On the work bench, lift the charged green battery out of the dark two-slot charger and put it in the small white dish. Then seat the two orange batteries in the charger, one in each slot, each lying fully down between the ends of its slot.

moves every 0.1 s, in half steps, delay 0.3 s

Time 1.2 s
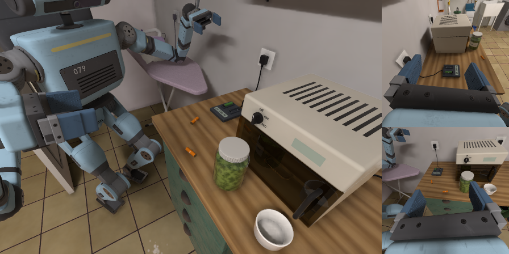C540 R456543318576518563565491424094e369617312 L527540481553519417416525452094e482606582

hold
L502506495
L503516488501500502500
L509536476504494514500
L515556460508486532490
L521572449511478548500
L523580445513468558490
L522582446514458560500e550502418
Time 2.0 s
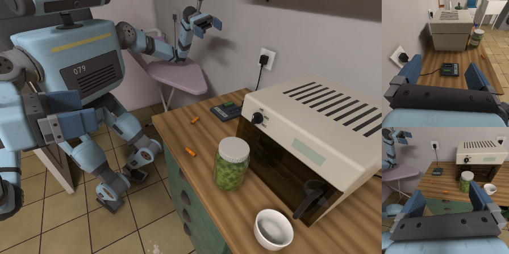C540 R456542318576518563565491425094e369617312 L528546477554525420416519449085e482607580

L521582449513452558490e547508406
L521582449513448553500
L519582450513442549490
L517580450513438543500e536478429
L517580450514436535490e541446455
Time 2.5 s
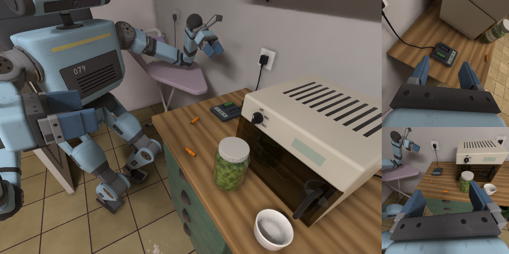C540 R456543318576518563565491424094e369617312 L534568462556563445439486422064e494607562

L519578456515432528500e542436452
L519580456517428523500e540438442
L517578455517430514500e534442436
L514576458519434507500e527452428
L511564466515450504500e517466442
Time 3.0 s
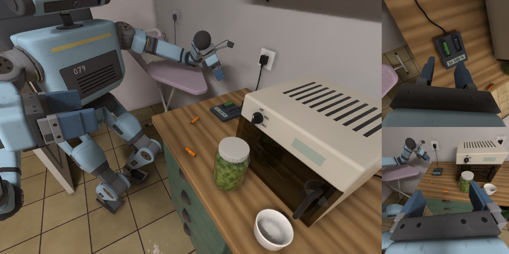C540 R456543318576518563565491424094e369617312 L540590449550586489502486401044e505599543

L510550474507472501500e511474462
L505534482503488501500e507480481
L503520492500496500500e504486494
L500512496e502492499
hold
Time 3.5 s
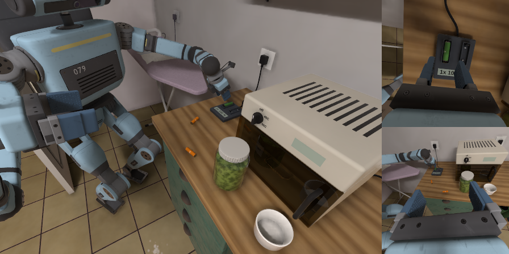C540 R456543318575518563565492424094e369617312 L543608439542588522547500411044e512587527

L500500500500500500500
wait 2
L502500499498500501493
L508504503495500509500e502492508
L512508508492500517492e504480518
L515508509488500523500e505474524
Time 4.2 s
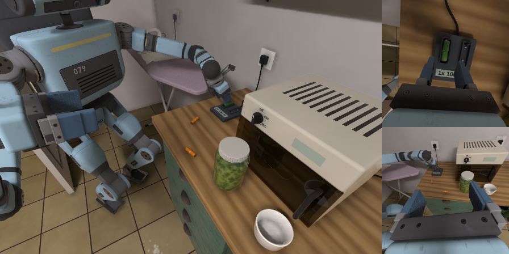C540 R456543318575518563565491425094e369617312 L543610438542588523548500412044e512585526

L515510509485500529492e503478525
L514512507482500532500
L512516508482500532500
L509520505483500530500
L506522504484500527500
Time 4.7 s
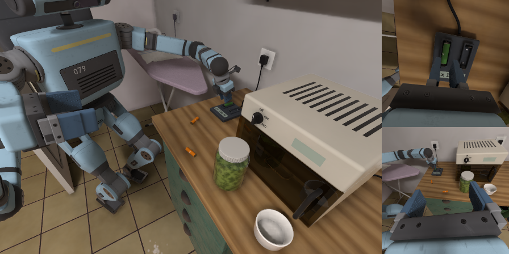C540 R456543318575518563565491425094e369617312 L546612440526595515548500412022e513581530

L503526501490500518500
L500530500497500508500
L500526500
L500522500
L500512500
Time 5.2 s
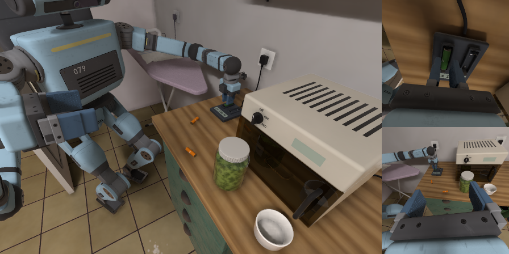C540 R456543318575518563565491425094e369617312 L549618441501600500548500412022e512585533

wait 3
L500510500
L500506500500498500479
hold
L500504500500500500500
hold
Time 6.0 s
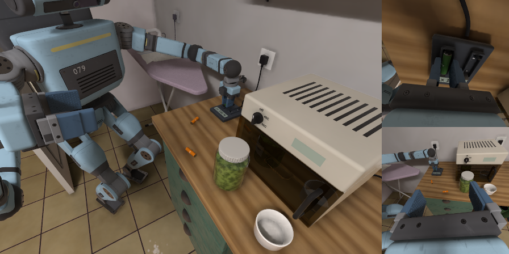C540 R455543318576518563565491425094e369617312 L549621441500600500548500412021e511587533

L500504500499500498500
L500504500497500493500
L500502500493500484500
L500500500489500476500
L500500500489500470500
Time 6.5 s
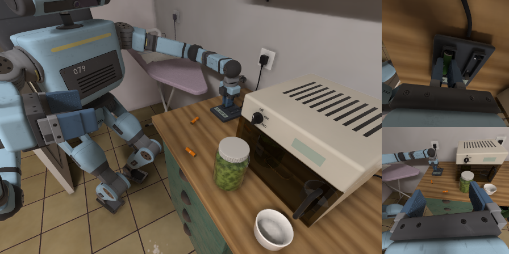C540 R456543318575518563565491425094e369617312 L549621441500600500548499412014e511587533

L498498501487500466500
L498498501485500467500
L498498501486500469500
L498500501488500473500
L498500501490502478500
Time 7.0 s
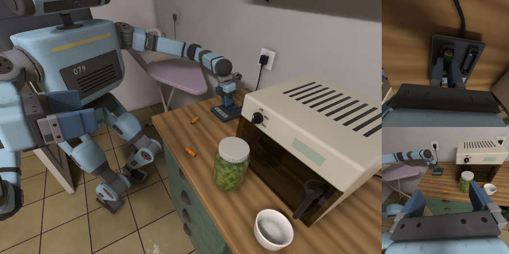C540 R456543318575518563565491425094e369617312 L548619441523597490546480413014e510588541

L498498501493502485500
L501494502497500493500
L502486504
L503478501
L503476501
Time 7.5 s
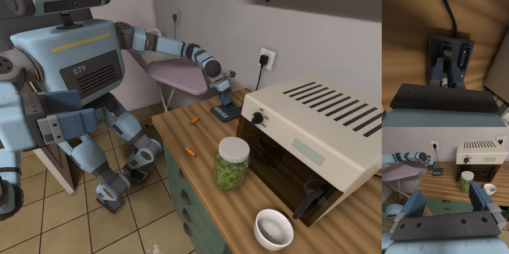C540 R456543318575518563565491425094e369617312 L548618441544588479539461416014e508589548

L503476501
L500480500
L500488500
hold
hold
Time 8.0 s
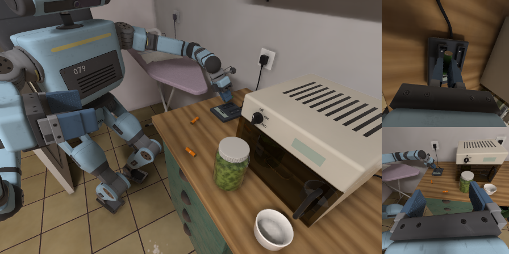C540 R456543318575518563565491425094e369617312 L549613442545587479538460417014e508587548

hold
L497492493499500498500
L492486482498502496500
L484488461495508489500e506496484
L478496442490516483500
L475502430488520479500
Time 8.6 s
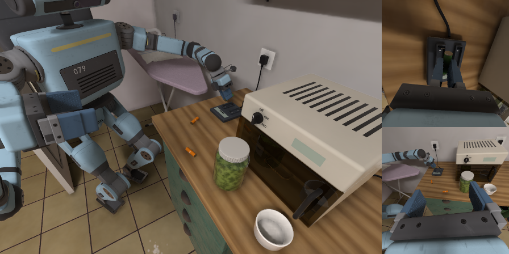C540 R456543318575518563565491425094e369617312 L548611441545587479538460417014e508587548

L470508426493522479500
L467512423504522489500
L465516424515520504500
L466518430522518514500e512488420
L470516439524516518500
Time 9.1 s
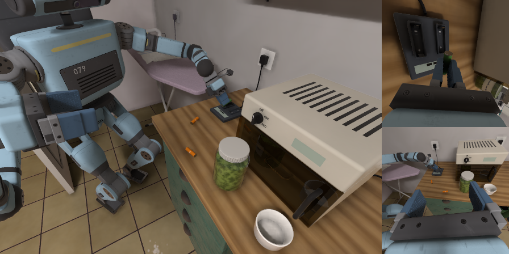C540 R456543318575518563565491425094e369617312 L542610425553577466519450416014e510589540

L471514445523516520500
L470514448523514522500
L471514447523514522500
L471514445523516522500
L470514448521516521500
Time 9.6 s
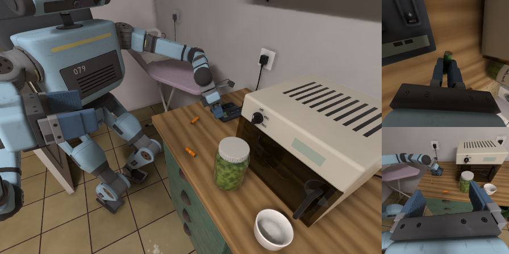C540 R456543318575518563565491424094e369617312 L534615407538589473508468406014e512587518

L470514448519516522500
L471516447520518524500
L472518449519518522500
L475520454514512516500
L482520464507506510500
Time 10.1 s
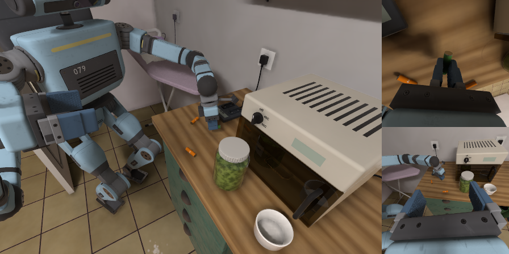C540 R456543318576518563565491424094e369617312 L525619392515598489498490401014e509585496

L490516478502504505500
L496514491
L499512498500500500500
L499508498500500500510
L500504500
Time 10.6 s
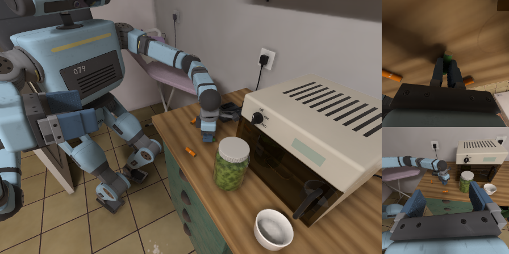C540 R456543318575518563565491425094e369617312 L520624381500600500488500401014e504585480

hold
L500502500
hold
hold
hold
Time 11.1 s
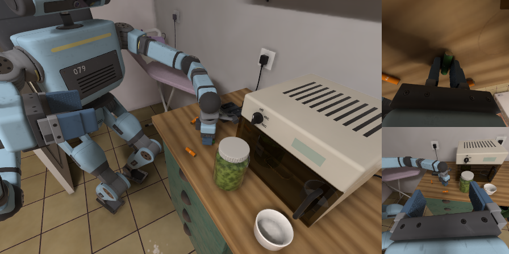C540 R456543318575518563565491425094e369617312 L520626381500600500488500401024e504586480

hold
hold
R508508507 L500488500
R517518519499502503500 L499474503
R533534533498506510500 L499464512497510503500
R547546545494512516500 L497462521492524506500
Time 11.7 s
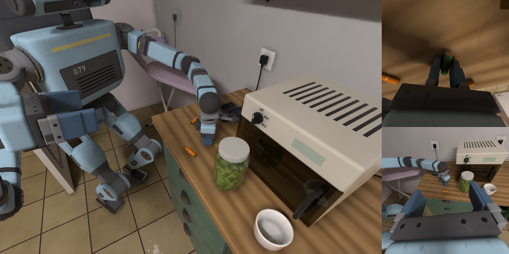C540 R456543318575518563565491425094e369617312 L519626381500600500488500401024e504586480

R554552550492516521500e507502506 L495470533482542508500
R551552549490520526497e512498501 L493482538475560512503
R550550547490524526500 L492488541470568511500
R549550546489526525492 L492490541468568508506
R549550546490526522500 L493490543464566503500
